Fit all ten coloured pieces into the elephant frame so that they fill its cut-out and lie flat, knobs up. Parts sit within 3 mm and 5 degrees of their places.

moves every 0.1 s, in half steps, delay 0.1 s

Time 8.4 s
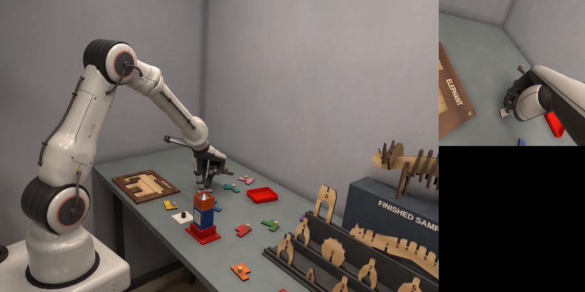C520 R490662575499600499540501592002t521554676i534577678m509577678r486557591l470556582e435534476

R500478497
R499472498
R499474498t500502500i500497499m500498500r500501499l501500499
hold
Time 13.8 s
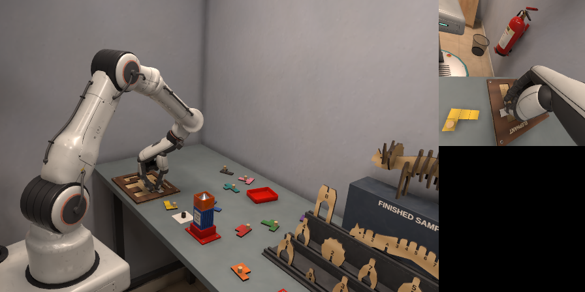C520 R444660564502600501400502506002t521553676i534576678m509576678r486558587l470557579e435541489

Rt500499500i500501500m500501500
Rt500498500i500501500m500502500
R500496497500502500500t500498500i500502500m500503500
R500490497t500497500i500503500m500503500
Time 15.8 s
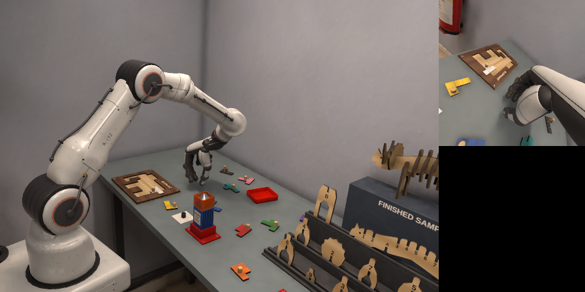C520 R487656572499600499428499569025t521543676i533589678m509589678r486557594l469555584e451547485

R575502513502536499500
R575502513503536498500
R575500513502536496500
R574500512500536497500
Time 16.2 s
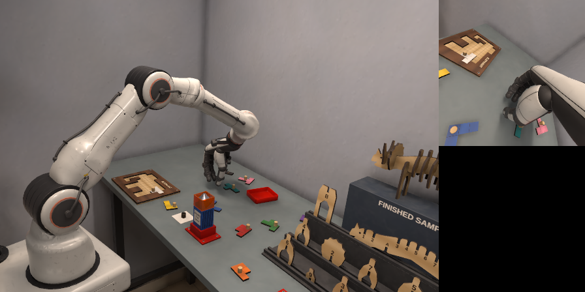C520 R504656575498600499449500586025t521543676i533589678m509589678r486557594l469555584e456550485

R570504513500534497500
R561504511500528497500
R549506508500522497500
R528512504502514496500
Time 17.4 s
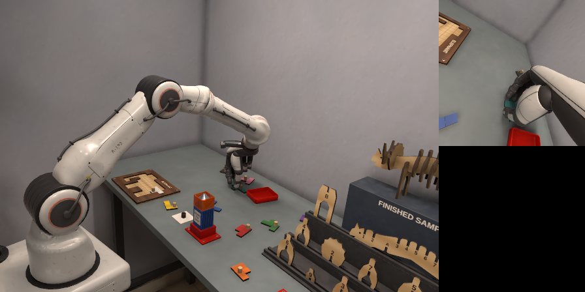C520 R521660578499600499475501597025t521543676i533589678m509589678r486557594l469555584e462556486

R502490499500512500500
R503488498502522499500
R506490498502530499500
R505492496500534500500
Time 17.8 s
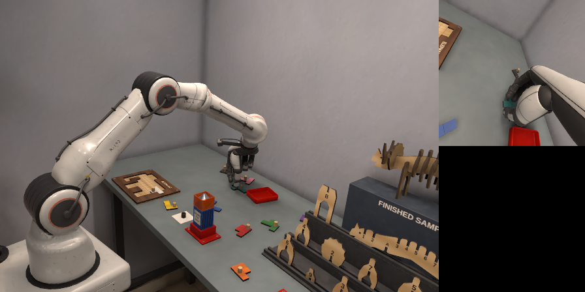C520 R521659578499600499487500599025t521543676i533589678m509589678r486557594l469555584e460554485

R504492499500536500500
R504492499500536497500
R506494498500536497500
R504494499499534498500
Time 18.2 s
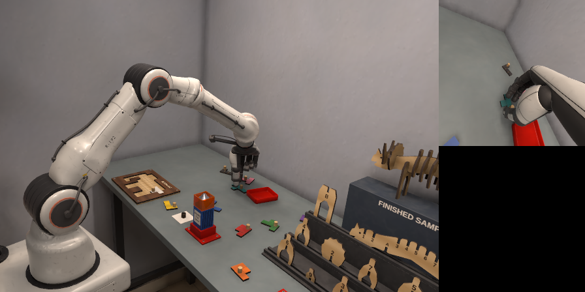C520 R523658578499600500514501599025t521543676i533589678m509589678r486557594l469555584e456548483

R503494498499534498500
R505494496499536498500
R506496498499536498500
R504496499500534497500
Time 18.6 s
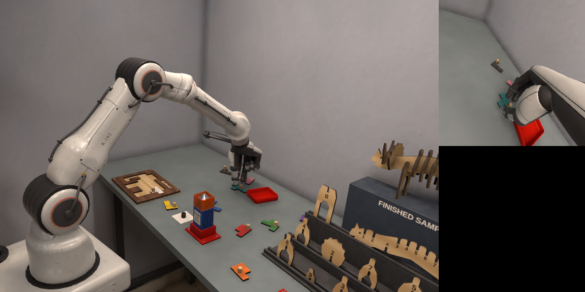C520 R524657578499600499540501592025t521543676i533589678m509589678r486557594l469555584e451545482

R504496499500534497500
R503494498499532498500
R504496499499530498500
R504498499499530498500
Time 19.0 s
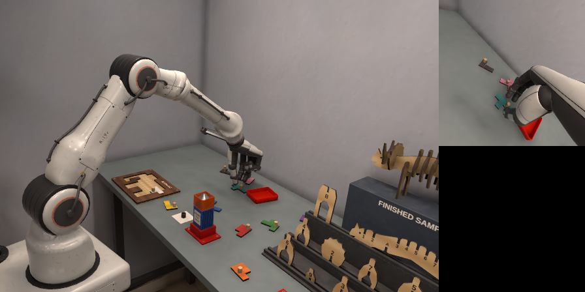C520 R526656578499600500562501579025t521543676i533589678m509589678r486557594l469555584e448543482

R503498498500530500500
R503496498499532498500
R506498498499532498500
R504498499499534498500
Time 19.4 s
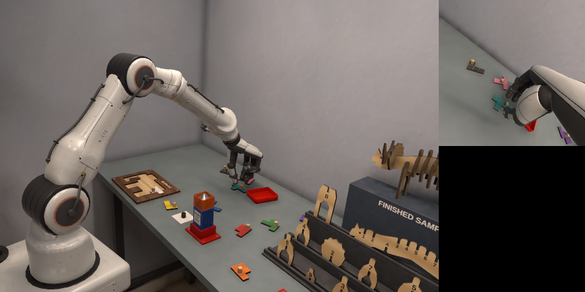C520 R527656578499600500578500562025t521543676i533589678m509589678r486557594l469555584e446542483

R506500498497534500500
R504502499499530498500
R504506499499522498500
R503516498499512498500
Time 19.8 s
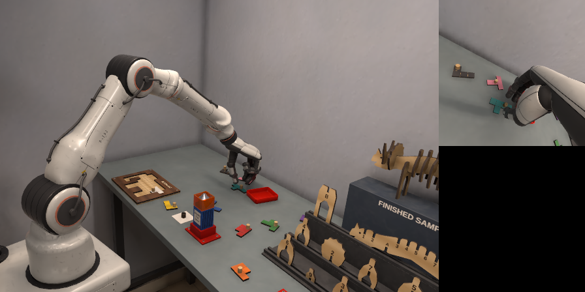C520 R528656579499600500590500544025t521543676i533589678m509589678r486557594l469555584e444544486

R500522497
R499516498
R499504498500500500500
hold
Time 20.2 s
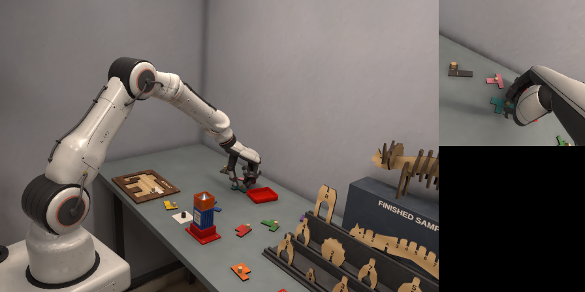C520 R528660578500600500592500539025t521543676i533589678m509589678r486557594l469555584e445546488

hold
R499504498
R499510498t500502500i500497500m500497500
R499510498t500505500i500495500m500494500
Ri500495500
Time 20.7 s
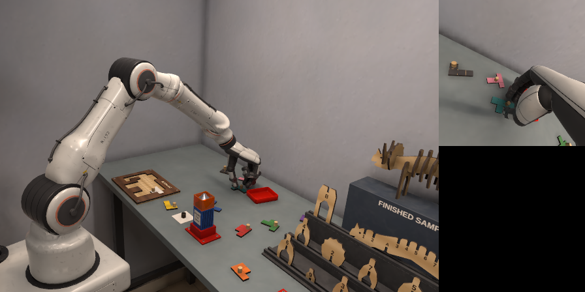C520 R528661579500600500592500539025t521543676i533589678m509589678r486557594l469555584e445546489

Rt500504500i500495500m500494500
Rt500504500i500495500m500494500
Rt500504500i500494500m500494500
Rt500504500i500494499m500494499
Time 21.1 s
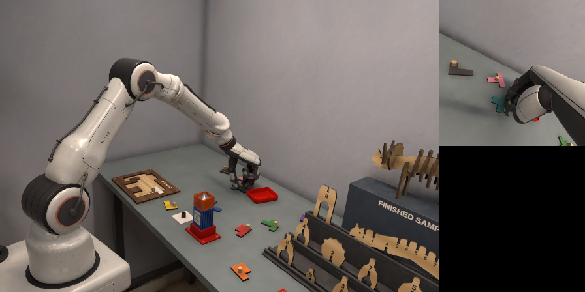C520 R528662579500600500592500539011t521549676i533582678m509581678r486557594l469555584e445546489

Rt500504500i500494499m500495499
Rt500502500i500495500
Rt500503499i500499500m500500499r500500499l501500499
R498496497r500501497l501501497
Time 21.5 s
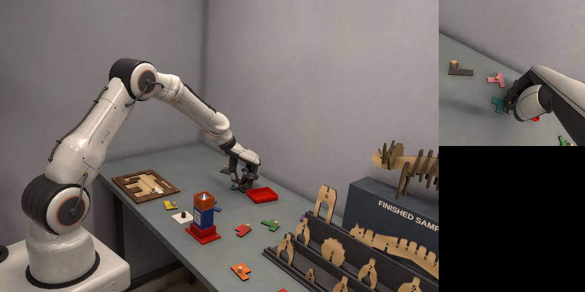C520 R528662579500600500592500539003t521552677i534576678m509575678r486557594l469555584e445546489

R498488497t500505499i499498499m500498500r500500496
R499478498r500500496l500501497
R500472497
R500472497
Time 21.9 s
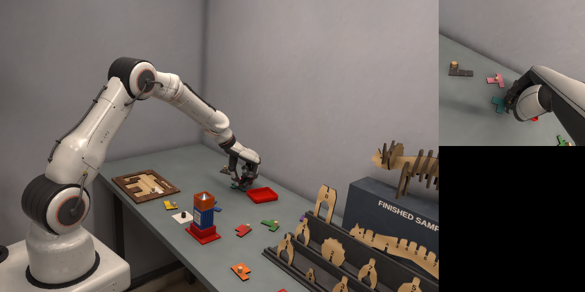C520 R528661578500600500592500539002t521553677i534576678m509576678r486557590l470556581e445545488

R500482497t501504499r500501498l501500499
hold
hold
R500498500
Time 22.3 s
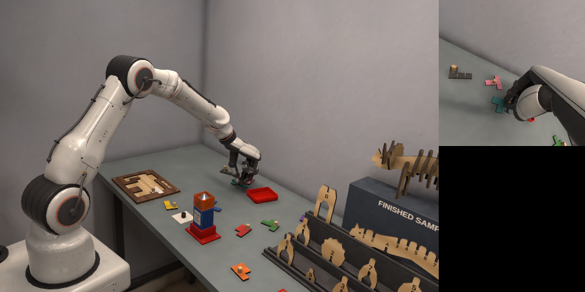C520 R528657578500600500592500539002t521553677i534576678m509575679r486558588l470557579e444544487

R497496500
R483496498
R465496496
R436496495
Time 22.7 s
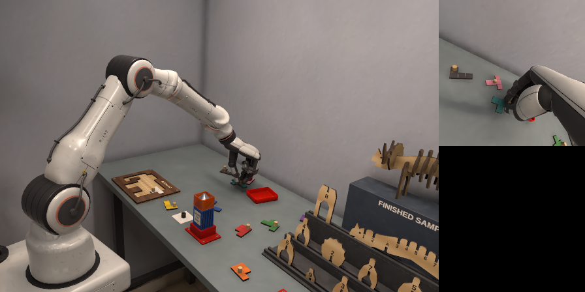C520 R528656579500600500592500539002t522553677i534576678m509575679r486558587l470557579e444544487

R415496494499498498500
R401496492
R397498493500498500500
R394500492
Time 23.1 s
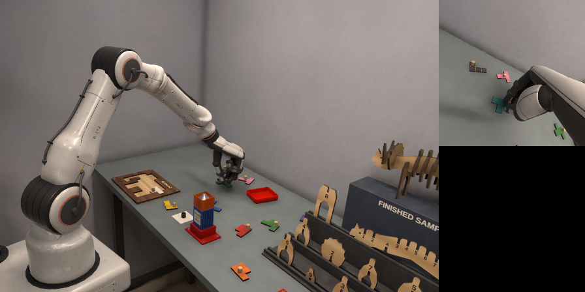C520 R510656577501600500592499540002t522553677i534576678m509575678r486558587l470557579e435538484

R395500494498498501500
R394500492498496501500
R396500491
R394502492
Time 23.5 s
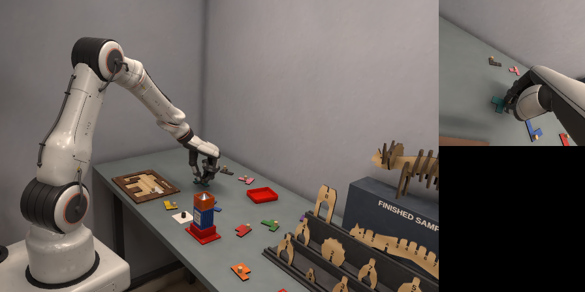C520 R491656577502600500591498541002t522553677i534576678m509575678r486558587l470557579e425533479

R397502493500498503500
R397504493
R402504493497498502500
R416504495
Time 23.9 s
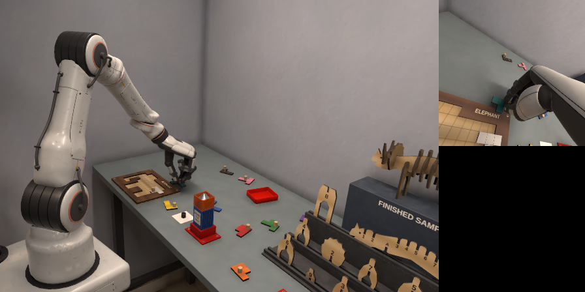C520 R465656575502600500591498542002t522553677i534576678m509575678r486558587l470557579e417530476

R432506493498498501500
R454506495
R472506496500498503500
R488504497
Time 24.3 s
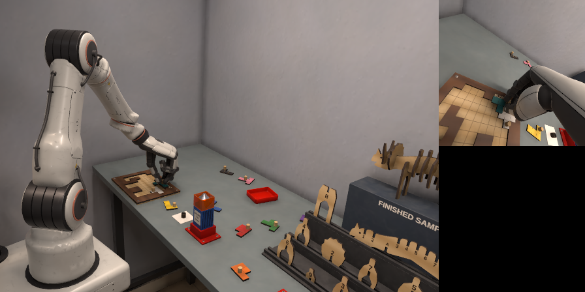C520 R451657574503600500590497543002t522553677i534576678m509575678r486558587l470557579e412529475

hold
hold
hold
R500500500
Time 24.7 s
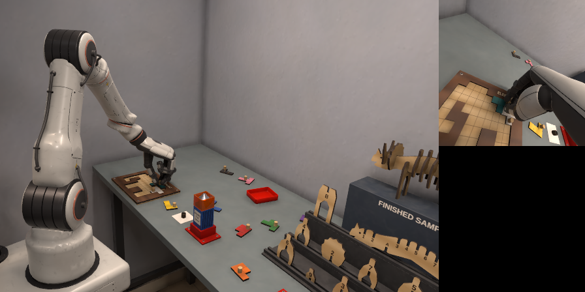C520 R449658574502600499590498544002t522553677i534576678m509575678r486558587l470557579e412529475

R500502500498500501500
R500502497
R500504497500500500500
R500504497
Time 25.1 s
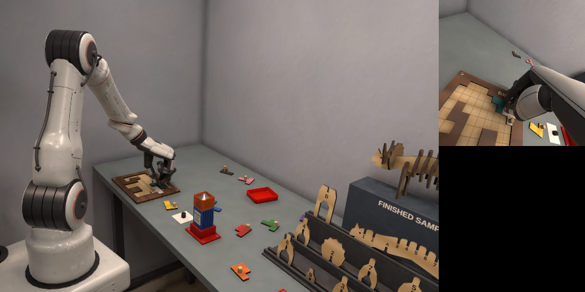C520 R448659574502600499590499544002t522553677i534576678m509575678r486558587l470557579e412530475

R500504497
hold
hold
hold
